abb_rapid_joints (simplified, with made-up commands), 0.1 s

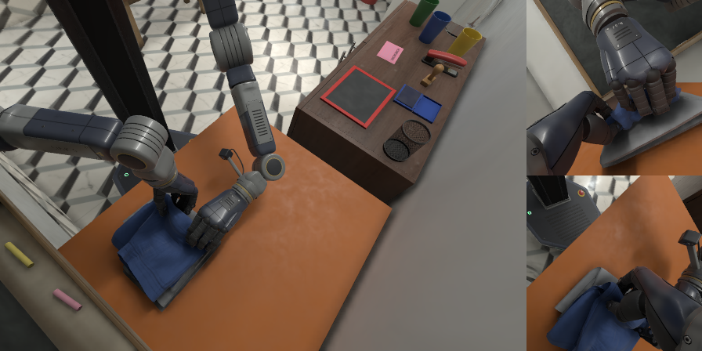R joints 24 32 -68 83 28 -89 -65, 435 -94 56, 27 -52 -81, -22 79 -58, 4, tips 16 39 124, 19 59 126, 4 57 125, -12 55 120, -28 53 110. L joints 1 34 -25 28 112 -66 -116, 524 -70 50, 10 -71 -70, -19 67 -71, 0, tips 19 -47 121, 16 -64 126, 4 -58 126, -12 -53 122, -27 -55 110. Torso joints 626. Camera 685 -80 625, -31 36 -88, 60 79 12
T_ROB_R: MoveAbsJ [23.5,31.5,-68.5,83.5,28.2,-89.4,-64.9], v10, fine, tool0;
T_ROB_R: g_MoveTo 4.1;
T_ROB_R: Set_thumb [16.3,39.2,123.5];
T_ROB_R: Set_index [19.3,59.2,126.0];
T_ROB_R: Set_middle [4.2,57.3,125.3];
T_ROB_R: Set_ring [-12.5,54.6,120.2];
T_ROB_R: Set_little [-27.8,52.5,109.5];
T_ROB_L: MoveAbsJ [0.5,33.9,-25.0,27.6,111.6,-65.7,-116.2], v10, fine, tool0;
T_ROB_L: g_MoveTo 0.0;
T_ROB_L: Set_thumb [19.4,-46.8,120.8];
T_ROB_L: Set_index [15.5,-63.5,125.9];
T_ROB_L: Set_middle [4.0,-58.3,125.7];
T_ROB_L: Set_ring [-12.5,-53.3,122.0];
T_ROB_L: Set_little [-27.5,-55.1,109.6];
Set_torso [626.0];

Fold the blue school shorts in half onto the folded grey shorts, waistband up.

T_ROB_R: MoveAbsJ [22.4,31.5,-68.5,83.2,28.0,-89.1,-64.0], v60, fine, tool0;
T_ROB_R: g_MoveTo 0.0;
T_ROB_R: Set_thumb [20.4,77.2,101.5];
T_ROB_R: Set_index [19.8,33.2,114.1];
T_ROB_R: Set_middle [4.8,45.2,119.3];
T_ROB_R: Set_ring [-12.2,52.9,119.5];
T_ROB_L: MoveAbsJ [1.5,33.3,-25.3,28.3,110.8,-65.9,-116.1], v50, fine, tool0;
T_ROB_L: Set_thumb [20.5,-74.8,103.8];
T_ROB_L: Set_index [20.1,-37.0,115.4];
T_ROB_L: Set_middle [4.8,-46.5,119.5];
T_ROB_L: Set_ring [-12.0,-53.5,121.4];
T_ROB_L: Set_little [-27.4,-55.6,109.6];
